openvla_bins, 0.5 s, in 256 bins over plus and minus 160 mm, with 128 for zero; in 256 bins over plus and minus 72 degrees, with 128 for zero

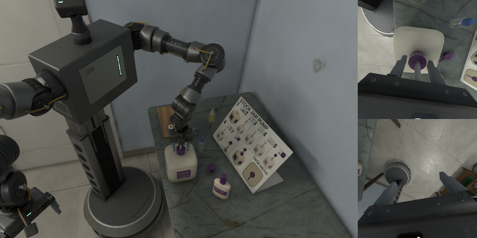R -388 300 723, 0 71 71, -56 59 -59, 110. L 9 143 1277, 0 71 71, 100 -5 5, 54. Base. Camera 1189, 0 -71 -71

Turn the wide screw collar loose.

128 128 128 128 128 128 255 128 128 128 128 128 128 74 128 128 128
